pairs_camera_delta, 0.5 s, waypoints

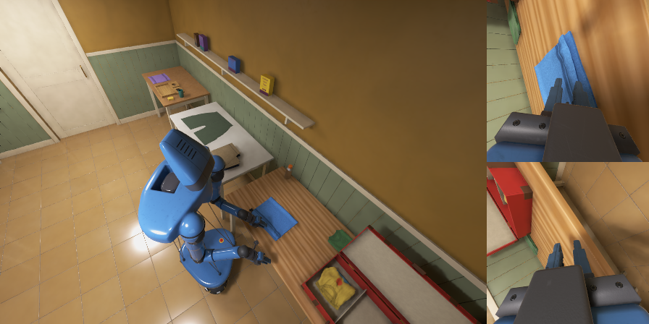R 169 696 1401, 74 51 43, -66 46 59, 22. L 165 502 1579, 75 50 43, -66 47 59, 22. Base. Camera 2364, 3 -68 -73

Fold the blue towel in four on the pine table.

R: position x=+31 y=-48 z=+37 rotation rx=-14.1 ry=-25.0 rz=-11.7 grip=+22 | L: position x=+73 y=-26 z=+18 rotation rx=+5.9 ry=-3.3 rz=+12.8 grip=+22 | base forward=+0 left=+0 turn_left=+0.0
